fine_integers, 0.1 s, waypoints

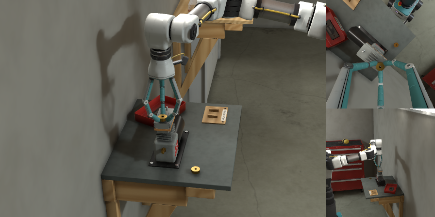R 638 30 979, 1 0 -100, -3 100 0, 21, tips 0 -18 199, 14 7 199, -15 9 199. Base. Camera 567 1456 1832, 4 -87 -50, -100 -3 -4
63807,2981,97852,-544,31356,22,2108,0,-1771,19851,1408,746,19894,-1478,875,19880,0,0,0

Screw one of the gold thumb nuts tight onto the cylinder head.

63767,2954,97844,12976,28563,2,609,0,-915,19650,205,60,19444,-475,-26,19479,-72,-3,0
